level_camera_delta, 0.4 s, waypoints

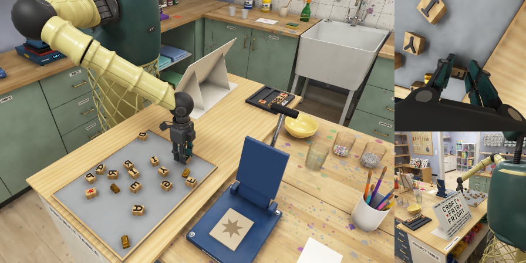R -56 732 782, 0 100 0, 53 0 85, 33. Base. Camera 770, 0 62 79, 100 0 0

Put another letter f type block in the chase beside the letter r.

R503459503500501500491 B500500500
